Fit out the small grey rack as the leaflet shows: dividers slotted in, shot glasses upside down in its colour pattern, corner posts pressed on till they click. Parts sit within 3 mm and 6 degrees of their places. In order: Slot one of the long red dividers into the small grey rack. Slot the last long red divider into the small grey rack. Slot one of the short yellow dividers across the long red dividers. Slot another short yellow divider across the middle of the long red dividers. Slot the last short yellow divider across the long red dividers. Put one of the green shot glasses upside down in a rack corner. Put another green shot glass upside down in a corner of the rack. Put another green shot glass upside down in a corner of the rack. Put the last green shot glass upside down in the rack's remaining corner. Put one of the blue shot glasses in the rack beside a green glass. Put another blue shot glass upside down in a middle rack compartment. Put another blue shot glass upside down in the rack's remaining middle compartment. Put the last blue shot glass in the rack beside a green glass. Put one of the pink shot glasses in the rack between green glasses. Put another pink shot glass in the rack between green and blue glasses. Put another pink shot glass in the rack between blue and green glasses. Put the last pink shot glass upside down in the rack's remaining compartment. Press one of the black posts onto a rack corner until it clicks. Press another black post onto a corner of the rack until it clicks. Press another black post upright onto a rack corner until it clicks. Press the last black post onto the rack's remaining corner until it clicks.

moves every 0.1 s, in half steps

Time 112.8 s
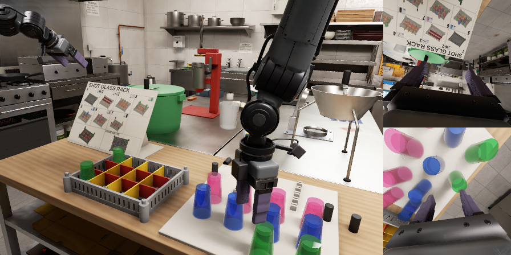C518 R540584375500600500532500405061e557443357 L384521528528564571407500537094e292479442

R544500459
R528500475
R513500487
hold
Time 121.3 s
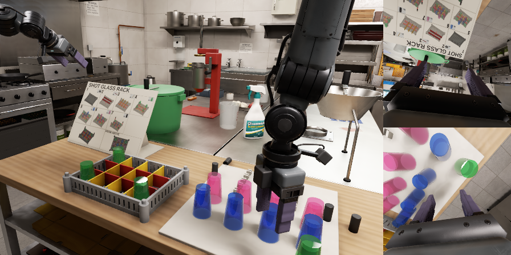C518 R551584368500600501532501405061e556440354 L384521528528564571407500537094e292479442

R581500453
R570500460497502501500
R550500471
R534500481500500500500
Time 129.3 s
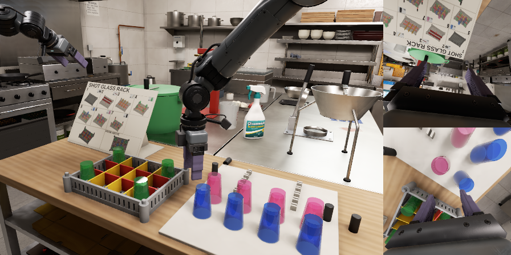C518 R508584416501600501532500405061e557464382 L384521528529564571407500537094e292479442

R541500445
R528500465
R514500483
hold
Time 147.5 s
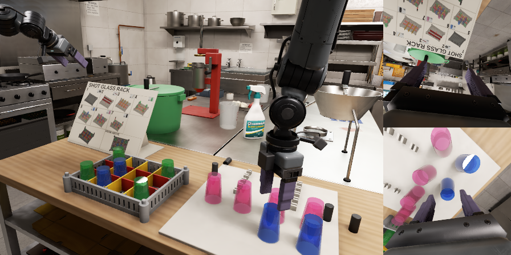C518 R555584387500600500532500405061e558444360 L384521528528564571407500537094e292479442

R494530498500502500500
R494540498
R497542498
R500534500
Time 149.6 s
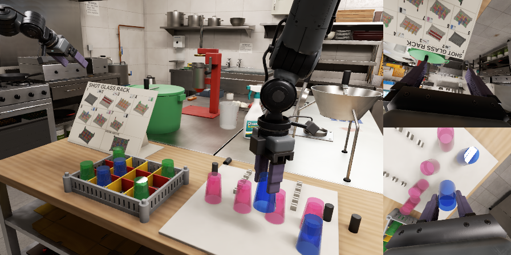C518 R548574390500600500531500405042e556439354 L384521528528564571407500537094e292479442

R419470547
R410490549500500500500
R408498552
R407500551
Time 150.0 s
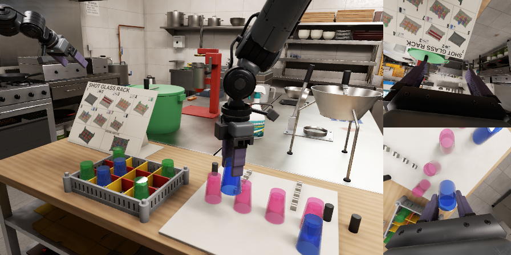C518 R529572402501600500531500405042e558443360 L384521528528564571407500537094e292479442

R408500552e510544571
R408500552
R411500552
R408500549
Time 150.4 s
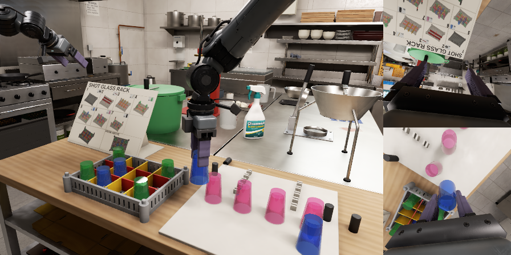C518 R509572413500600500531500405042e560453377 L384521528528564571407500537094e292479442

R408500549
R408500552e475556611
R408500552e465554616
R410500553e452556612
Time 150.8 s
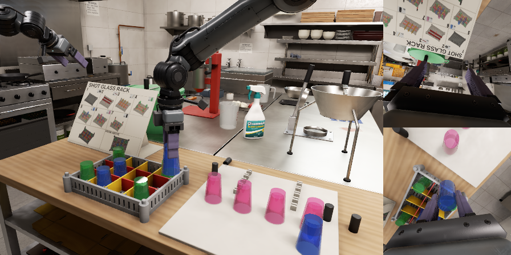C518 R489572425500600500531500405042e555466400 L384521528528564571407500537094e292479442

R409500550e442554606
R409500550e433548602
R416500548e431540591
R425498542e434532574
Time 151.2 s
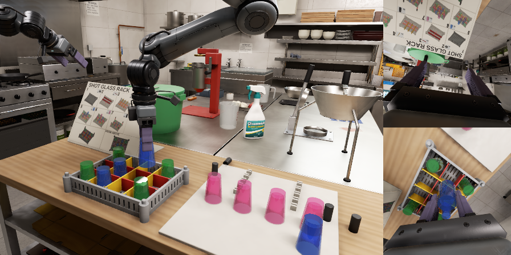C518 R470572435500600500531500405042e541477422 L384521528528564571407500537094e292479442

R445498529e450520551
R465500520e467510531
R483500511
hold
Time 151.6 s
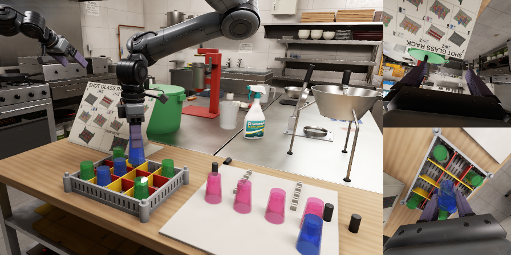C518 R463572439500600500531500405042e533480430 L384521528528564571407500537094e292479442

hold
hold
hold
R500522500
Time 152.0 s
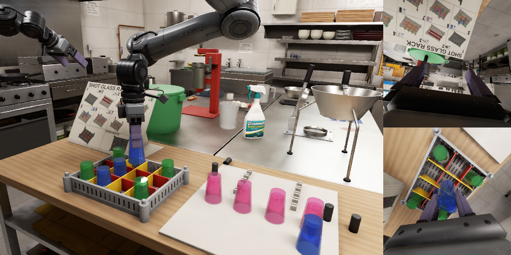C518 R463572439500600500531500405042e533480430 L384521528528564571407500537094e292479442

R501546498
R499566497
R499576497
R498572499
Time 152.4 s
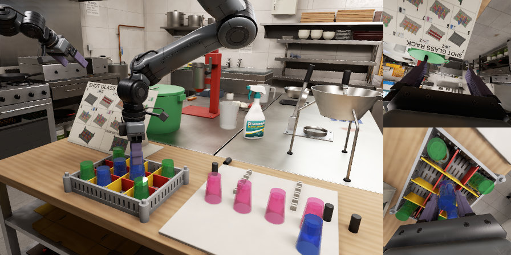C518 R463588439501600499531499405042e531485427 L384521528528564571407500537094e292479442

R500558500
R502540501
R503526499502500501516
R500512500
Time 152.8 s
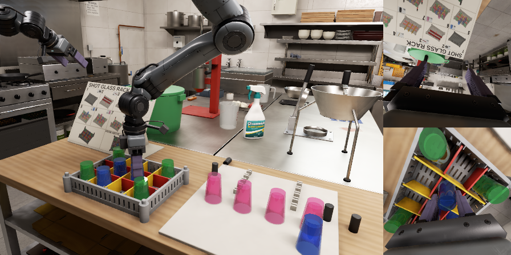C518 R463596439500600500531500405042e529489425 L384521528528564571407500537094e292479442

hold
hold
hold
hold
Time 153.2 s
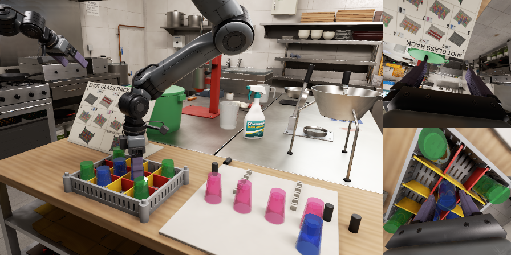C518 R463596439500600500531500405058e529489425 L384521528528564571407500537094e292479442

R500496500e500496507
R503476499
R509456497
R534448481
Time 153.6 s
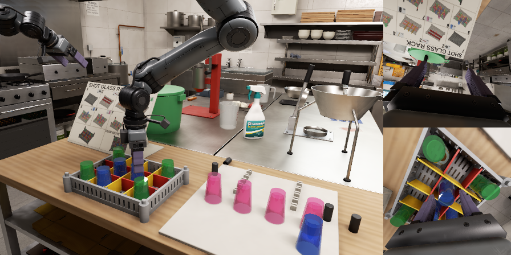C518 R464589438500600501531501405058e531486425 L384521528528564571407500537094e292479442

R560450467498500499503
R582468456
R590490451500500500500e571450429
R593500449
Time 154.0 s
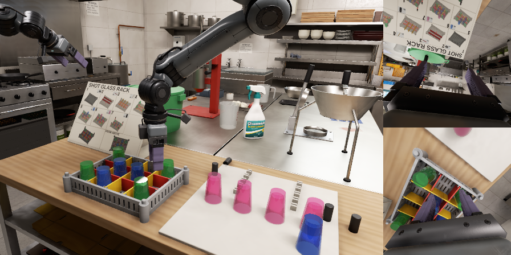C518 R482584428500600500531500405059e545477414 L384521528529564571407500537094e292479442

R593502449
R593500449
R593500449
R592500451
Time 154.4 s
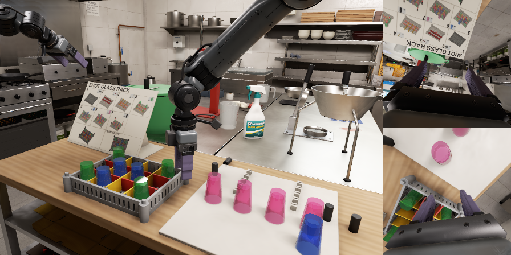C518 R503584417500600500531500405061e556465394 L384521528529564571407500537094e292479442

R593500449e523448422
R593500449e517448427
R594500452e508456422
R592500451e503460423
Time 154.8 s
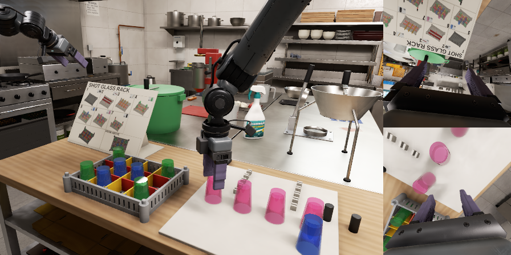C518 R523584406500600500531500405061e559455377 L384521528529564571407500537094e292479442

R593500449
R595500450
R594500452
R592500451
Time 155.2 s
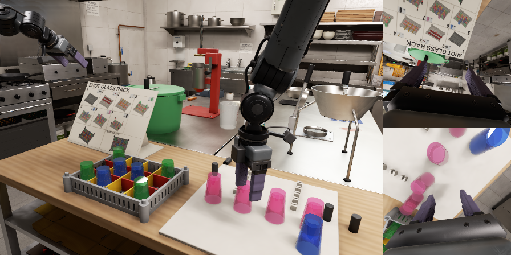C518 R544584395500600500531500405061e559447364 L384521528528564571407500537094e292479442

R592500451
R593500449
R593500449
R586500453
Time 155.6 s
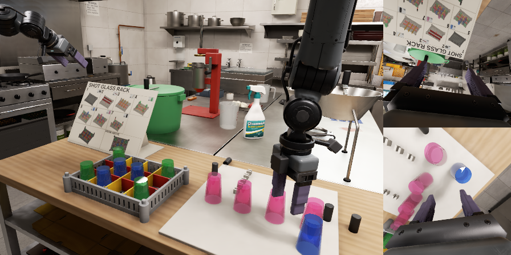C518 R564584383500600500531500405061e558443359 L384521528528564571407500537094e292479442

R577500460
R556500470
R536500481
R517500492
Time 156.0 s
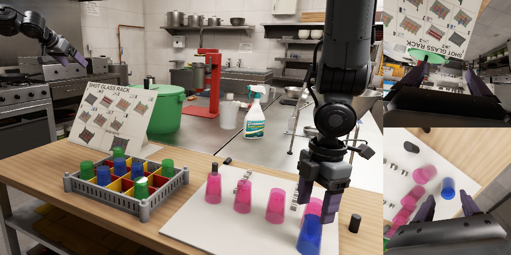C518 R575584377500600500531500405061e557443358 L384521528528564571407500537094e292479442

R507500497
hold
hold
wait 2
R496514499500498500500
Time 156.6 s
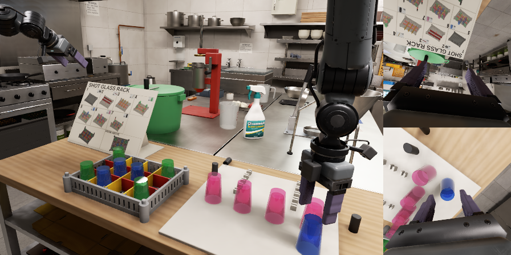C518 R575584377500600500531500405061e557443358 L384521528528564571407500537094e292479442

R492530497
R492540497
R497540501
R500534500
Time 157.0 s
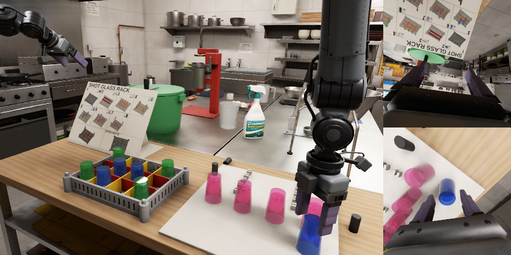C518 R574592377500600500532500405061e558449363 L384521528528564571407500537094e292479442

R500524500
R499512497
R500504500
hold
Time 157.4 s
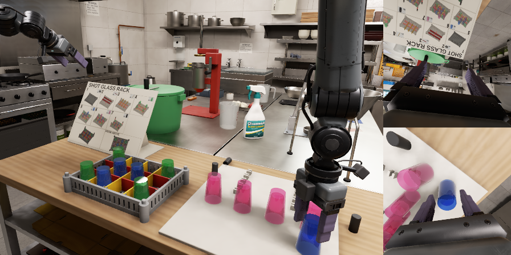C518 R574595377500600500532500405061e558452365 L384521528528564571407500537094e292479442

R500500500500500500467
hold
hold
hold
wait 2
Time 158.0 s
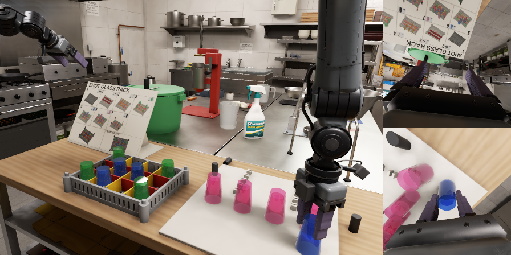C518 R574595377500600500532500405042e558452365 L384521528528564571407500537094e292479442

R502496501
R502476501
R500450500
R496424502
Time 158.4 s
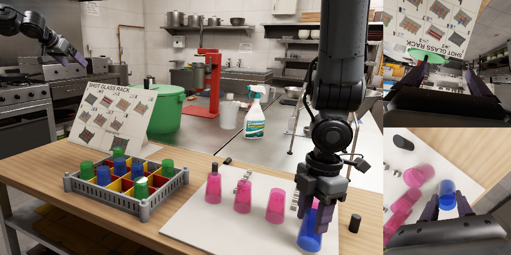C518 R574590377500600500532500405042e558447362 L384521528528564571407500537094e292479442

R486410510
R462420528
R439442546499500502500
R421472558
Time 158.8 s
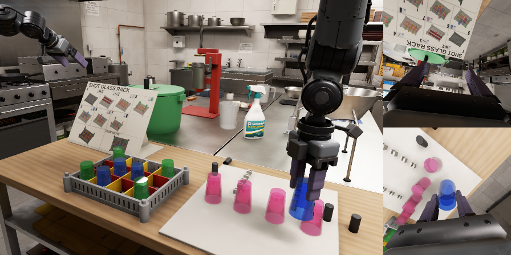C518 R566573383500600500532500405042e555436351 L384521528528564571407500537094e292479442

R416490562
R413500563
R413500563
R414500561
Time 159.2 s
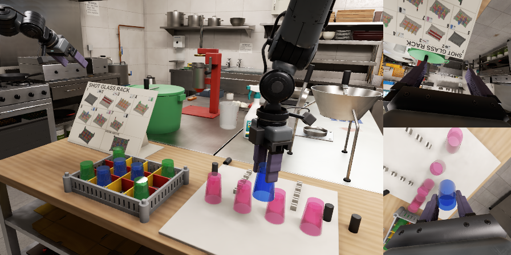C518 R548572396500600500532500405042e557439356 L384521528528564571407500537094e292479442

R416500562
R415500564
R413500563e510540564
R414500561
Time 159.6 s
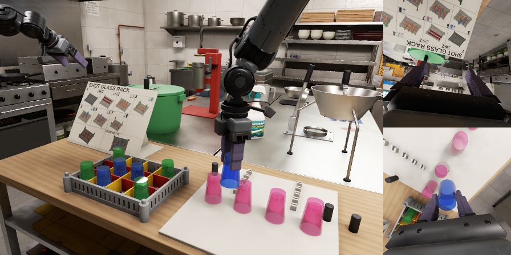C518 R529572410500600500532500405042e559447367 L384521528528564571407500537094e292479442

R418498563
R416500562
R415500564
R413500563e482548601
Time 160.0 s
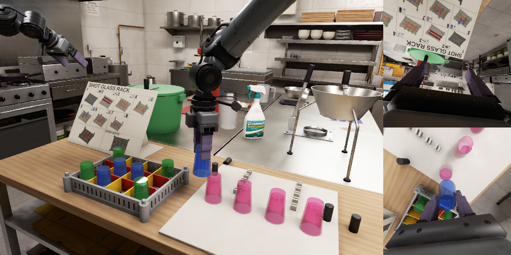C518 R511572424500600500532500405042e559458385 L384521528528564571407500537094e292479442

R413498563e474546605
R415498564e465546604
R416500562e456546600
R416500562e450540599
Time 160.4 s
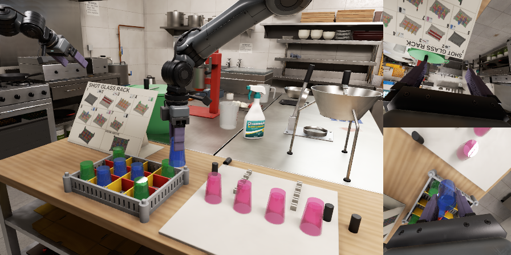C518 R492572438500600500532500405042e552468408 L384521528528564571407500537094e292479442

R414500561
R421500558
R430498552
R450498536
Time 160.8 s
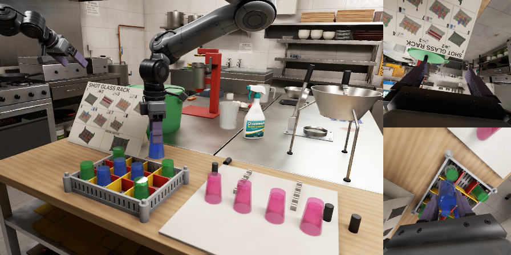C518 R475572451500600500532500405042e539475426 L384521528528564571407500537094e292479442

R466500523
R483500511
hold
hold
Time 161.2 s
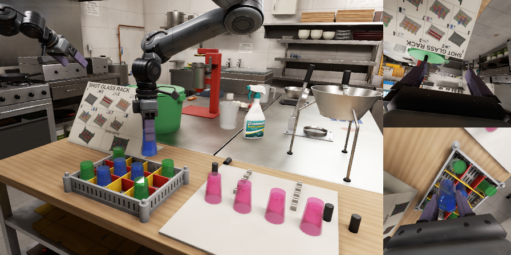C518 R470572454500600500532500405042e535477430 L384521528528564571407500537094e292479442

hold
hold
R502522501501500498500
R501546503
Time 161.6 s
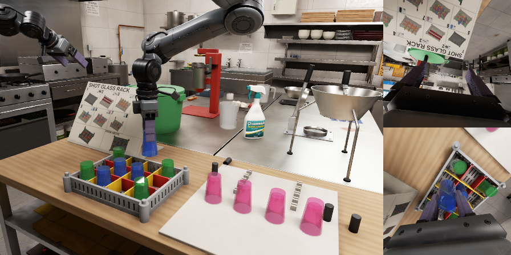C518 R470574454500600500532500405042e535477430 L384521528528564571407500537094e292479442

R499566502
R501576503e483526493
R502572501503500499500e483524493
R502558501e484522495
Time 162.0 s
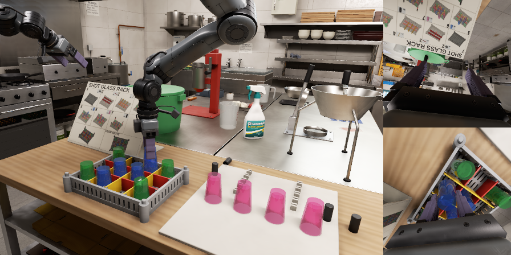C518 R470589455501600500532500405042e531483429 L384521528528564571407500537094e292479442

R501542498
R500526500500500500516
R502512501
hold
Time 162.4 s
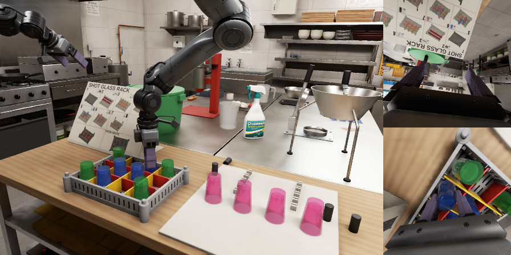C518 R470596455501600501532500405042e529486429 L384521528528564571407500537094e292479442

hold
hold
hold
R498496499
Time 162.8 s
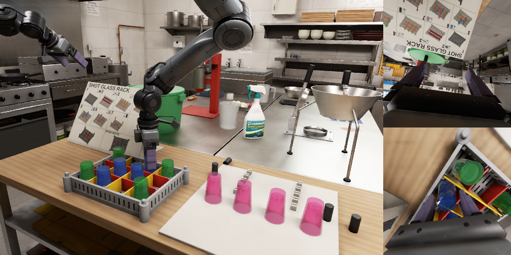C518 R471596454501600501532500405058e529486428 L384521528528564571407500537094e292479442

R501476498
R509454497
R535444483500500500503
R564450465
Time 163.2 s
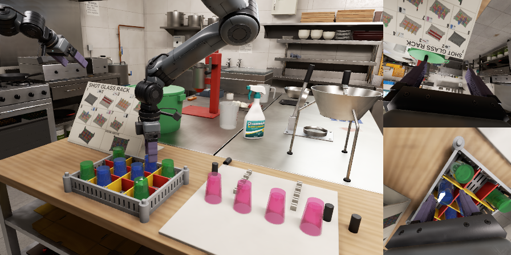C518 R474587453501600501532501405058e534482426 L384521528528564571407500537094e292479442

R587470452
R593490449e568454430
R596500446
R597500447
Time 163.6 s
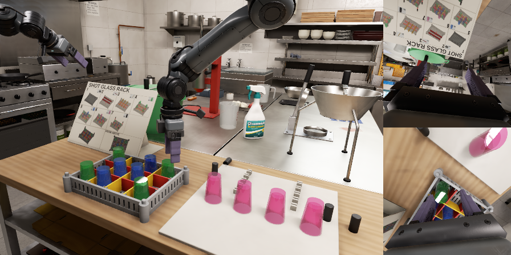C518 R493584442501600501532500405061e549472411 L384521528529564571407500537094e292479442

R597500447
R596500448499500502500
R590500451
R582500456
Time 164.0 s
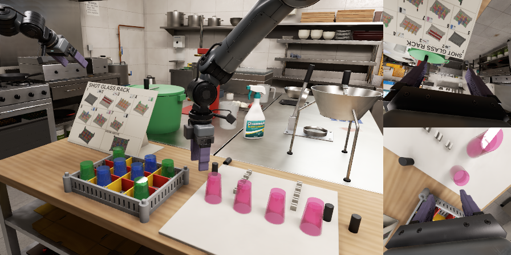C518 R514584430500600500532500405061e557463393 L384521528529564571407500537094e292479442

R560500467
R538500479
R518500490
hold
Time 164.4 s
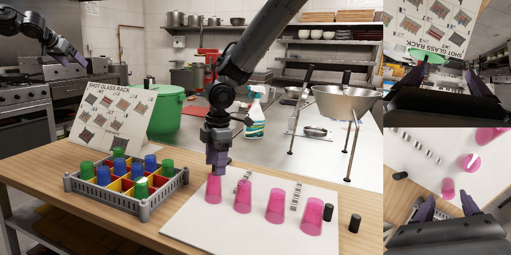C518 R523583425500600500532500405061e559459386 L384521528528564571407500537094e292479442

hold
hold
hold
R499516497500502500500e498504513
R498530496e494514520
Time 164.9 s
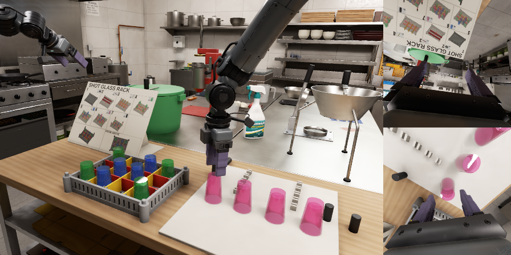C518 R523585425500600500531500405061e558459387 L384521528528564571407500537094e292479442

R496538499
R497542498
R498536499498500499500
R500524500
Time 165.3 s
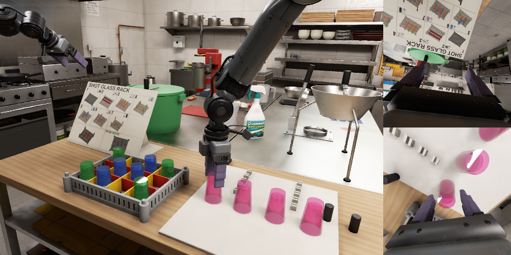C518 R523593424500600500531500405061e556464390 L384521528528564571407500537094e292479442

R499512502
hold
hold
R500500500502500501467
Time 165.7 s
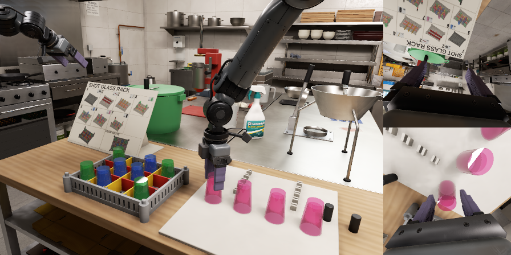C518 R523595425501600500531500405061e556466391 L384521528528564571407500537094e292479442

hold
R500500500500500500500
hold
hold
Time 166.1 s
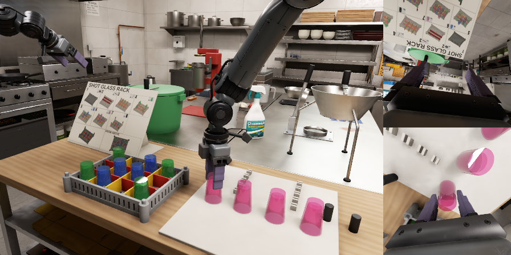C518 R523595425500600500531500405043e556465391 L384521528528564571407500537094e292479442

hold
hold
hold
R500496500
R500476500
